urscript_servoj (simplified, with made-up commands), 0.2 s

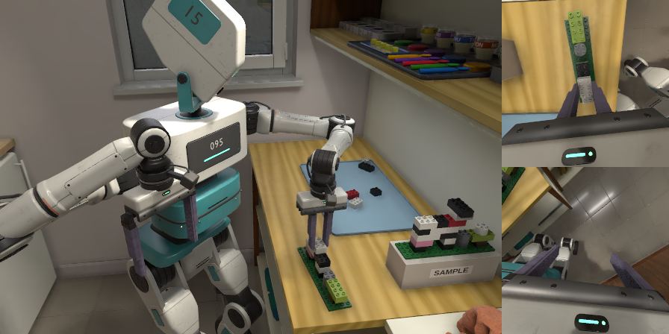R joints 106 73 -68 132 -60 113 -114, 278 -290 262, 0 0 -100, 0 -100 0, 128. L joints 82 37 -83 111 -95 95 36, 409 127 89, 0 0 -100, -62 -79 0, 30. Torso joints 335. Base. Camera 822 -655 775, -58 68 -45, 77 64 -2
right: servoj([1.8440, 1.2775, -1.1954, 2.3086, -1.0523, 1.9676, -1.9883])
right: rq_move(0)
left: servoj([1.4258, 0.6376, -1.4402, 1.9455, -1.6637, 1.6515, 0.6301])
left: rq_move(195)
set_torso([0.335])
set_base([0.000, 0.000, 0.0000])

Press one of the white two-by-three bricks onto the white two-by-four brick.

right: servoj([1.8429, 1.2757, -1.1965, 2.3062, -1.0542, 1.9676, -1.9894])
left: servoj([1.4122, 0.6316, -1.4517, 1.9357, -1.6799, 1.6416, 0.6265])
left: rq_move(215)
set_base([0.000, 0.000, -0.0003])
